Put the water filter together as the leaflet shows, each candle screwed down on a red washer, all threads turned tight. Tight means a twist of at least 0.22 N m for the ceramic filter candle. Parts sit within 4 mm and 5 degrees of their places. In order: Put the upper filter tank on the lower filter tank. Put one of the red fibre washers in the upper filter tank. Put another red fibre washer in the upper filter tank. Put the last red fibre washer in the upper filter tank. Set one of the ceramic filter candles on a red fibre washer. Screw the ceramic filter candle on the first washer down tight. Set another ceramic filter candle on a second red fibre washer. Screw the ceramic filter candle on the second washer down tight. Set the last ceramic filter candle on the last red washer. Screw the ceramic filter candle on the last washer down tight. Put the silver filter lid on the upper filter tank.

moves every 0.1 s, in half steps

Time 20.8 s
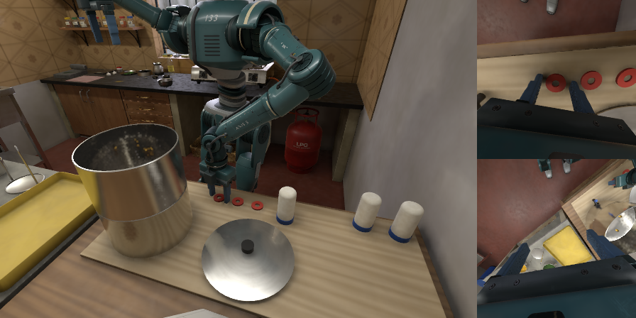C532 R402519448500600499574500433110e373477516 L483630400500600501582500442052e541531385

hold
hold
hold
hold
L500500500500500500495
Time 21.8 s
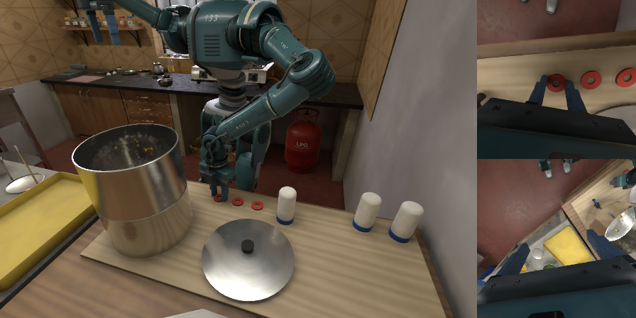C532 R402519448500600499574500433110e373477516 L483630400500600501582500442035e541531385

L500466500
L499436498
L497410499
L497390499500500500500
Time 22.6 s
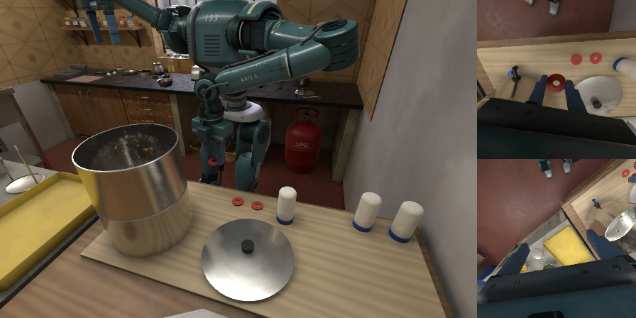C532 R402519448500600499574500433110e373477516 L481591399499600500583501444035e553516388

L479378486502490499500
L470382479502490499500
L458386470500488500500
L445406461500490500500
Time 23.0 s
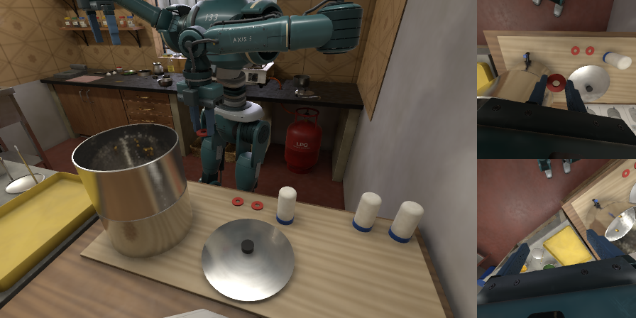C532 R402519448500600499574500433110e373477516 L476565394499600501587501451035e551508387

L431428452500490500500
L421460443500490500500e419468485
L414488435500490500500
L411518433500490500500
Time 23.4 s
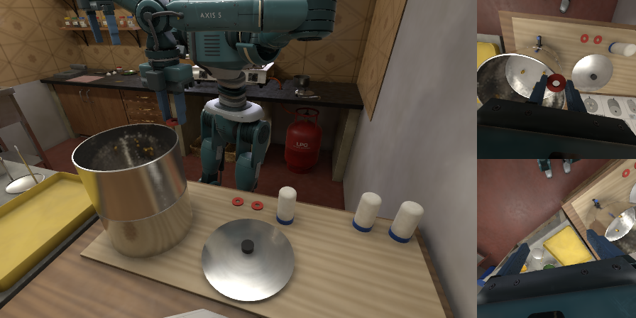C532 R402519448499600499574500433110e373477516 L459555383500600501590501457035e534502384

L408542432498490501500
L413564434497490499500
L421576439498492501500
L432580449496494502500e422534505
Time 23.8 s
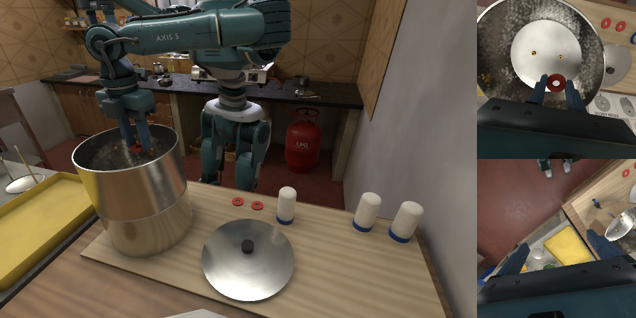C532 R402519448499600499574500433110e373477516 L441567369501600502593500463035e514507383

L446578458496496502500
L466562472
L484544486
L495522494
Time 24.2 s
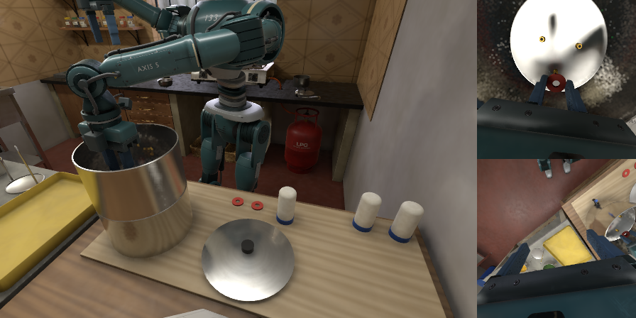C532 R402519448500600499574500433110e373477516 L432580363500600501594501465035e503514384

hold
hold
L500512500
L500524500
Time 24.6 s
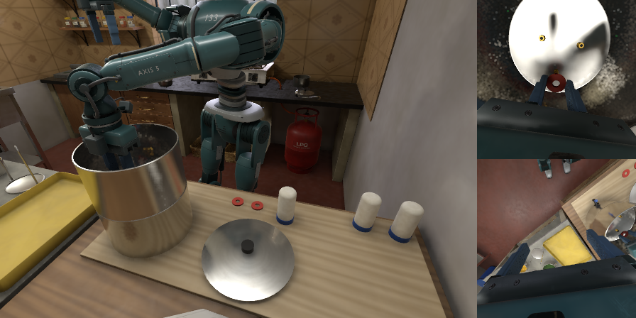C532 R402519448500600499574500433110e373477516 L432581363500600501594501465035e503514384

L499540498
L499548498
L500544500
L500532500
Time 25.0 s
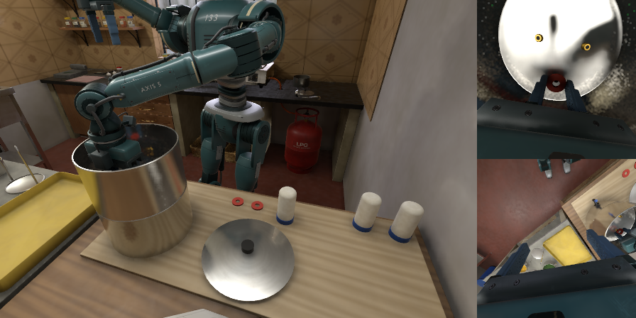C532 R402519448500600499574500433110e373477516 L432590362500600501594501465035e502519384

L500524500
L500522500
L500518500
L500516500e496498502
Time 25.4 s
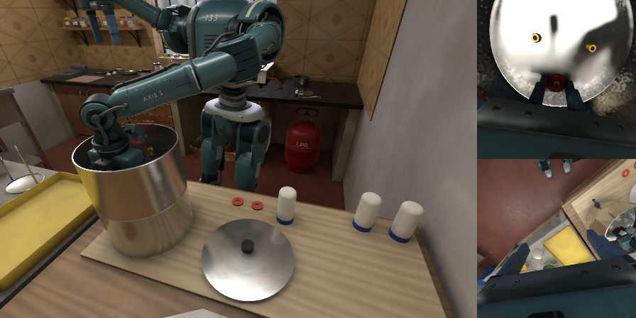C532 R402519448500600499574500433110e373477516 L432595362499600501594501465035e501522385

L500510500e494496501
Le496500500
hold
hold
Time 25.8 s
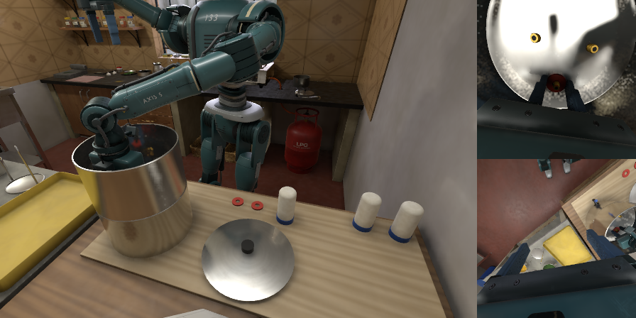C532 R402519448500600499574500433110e373477516 L432596362500600501594501465035e500521385

L500502500500500500511
hold
hold
hold
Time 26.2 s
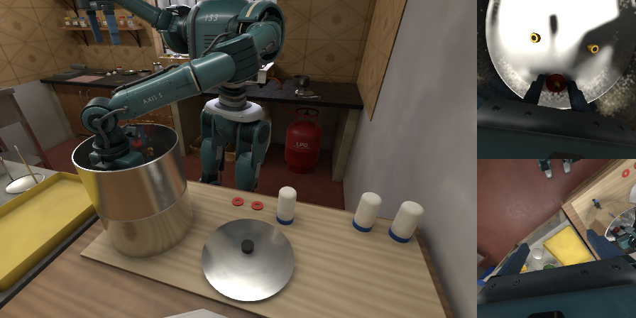C532 R402519448500600499574500433110e373477516 L432596362500600501594501465046e500522385

L500496500
L500482500
L503464501
L505434502500506500500
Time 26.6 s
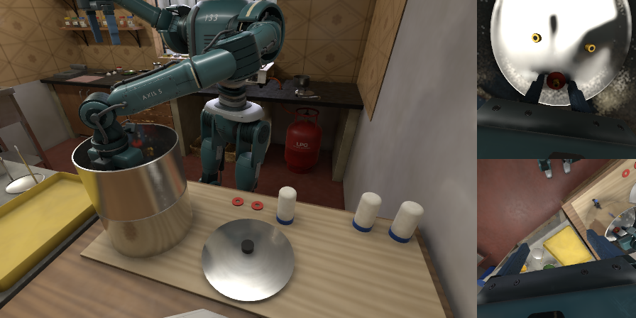C532 R402519448500600499574500433110e373477516 L432593362500600501594501465046e501520384

L510406506500514500500
L524390513500526500500
L541386520500538500500e552442492
L562396530502552499500e573446495
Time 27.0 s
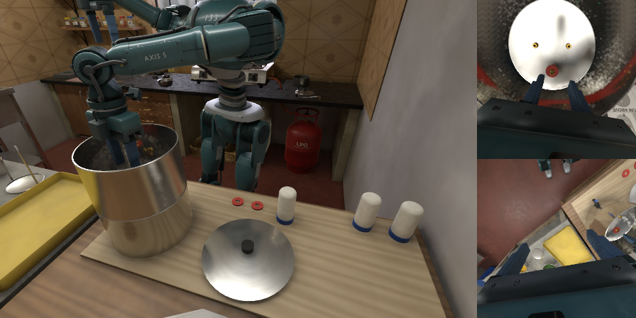C532 R402519448500600499574500433110e373477516 L437570365499600500586501448046e510509383

L578412540502562499507e586460497
L595436547502566499500e601476501
L606462552502568499500
L612492554502568499500
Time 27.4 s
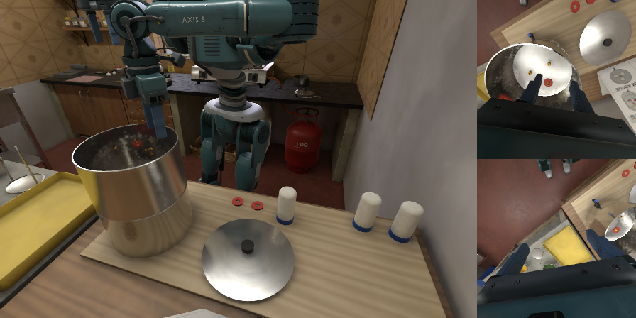C532 R402519448500600499574500433110e373477516 L457556375499600500552501415053e532503383

L612520554501568497500
L606548552501568497500
L598570549502568499500
L587588544502570499500
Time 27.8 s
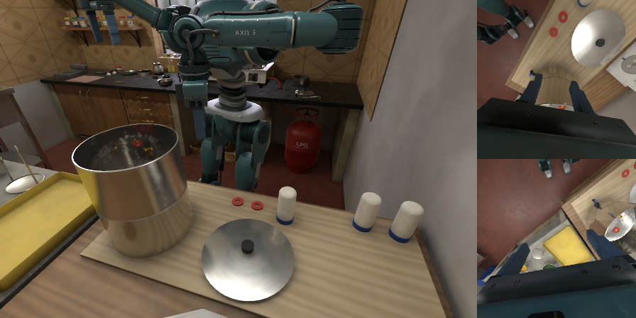C532 R402519448500600499574500433110e373477516 L480565386499600500504500400053e555510389

L574600537500570500500
L562610530500568500500
L550616524501566497500
L538620519501560497500e512516505
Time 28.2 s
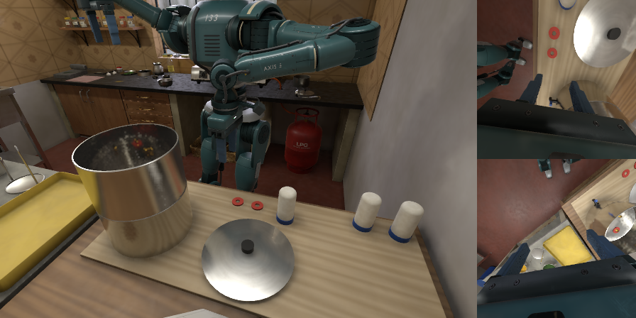C532 R402519448500600499574500433110e373477516 L493588392500600500454500411053e567518395

L529622514500550500500
L520614508500536500500
L513602507500524500500
L506574504500512500500
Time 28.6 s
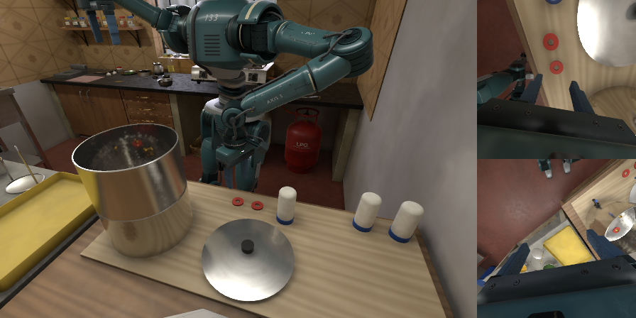C532 R402519448500600499574500433110e373477516 L497613395500600501431500428053e563522393

L503550501
L499522498
L500506500
hold
hold
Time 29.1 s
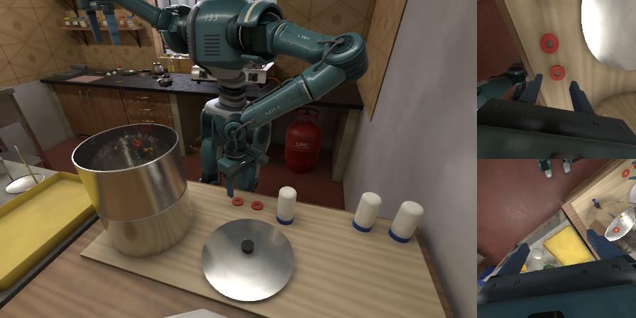C532 R402519448500600499574500433110e373477516 L498619395500600501430500429053e561524392

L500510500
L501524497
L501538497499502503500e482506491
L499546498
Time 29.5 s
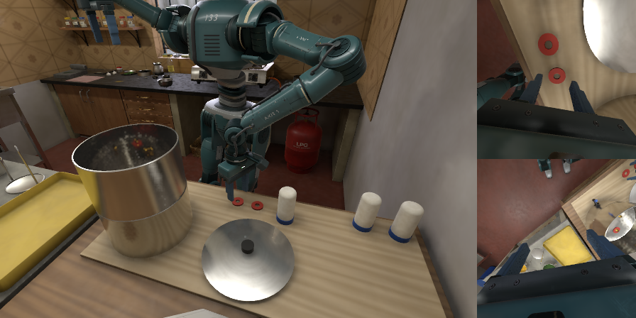C532 R402519448500600499574500433110e373477516 L498624394499600501430500429053e559525391

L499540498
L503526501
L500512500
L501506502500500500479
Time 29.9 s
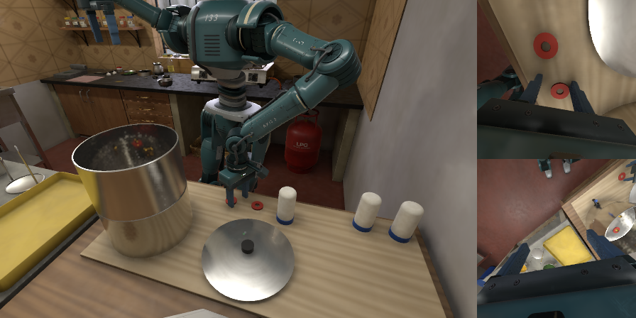C532 R402519448500600499574500433110e373477516 L497630394498600500429499429053e556527390

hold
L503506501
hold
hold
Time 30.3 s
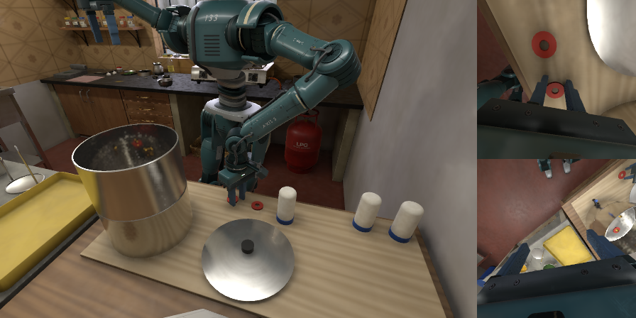C532 R402519448500600499574500433110e373477516 L497630394497600500429498429032e556527390

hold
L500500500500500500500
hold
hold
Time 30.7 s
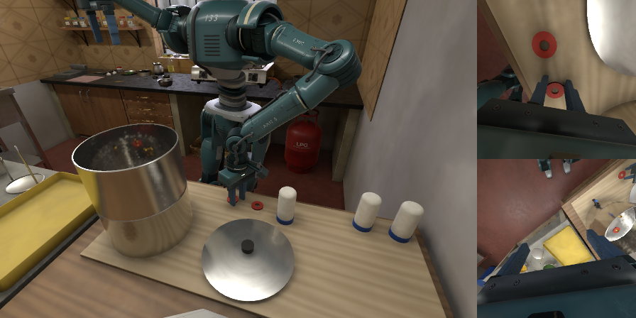C532 R402519448500600499574500433110e373477516 L497629394497600500429498429032e556527390

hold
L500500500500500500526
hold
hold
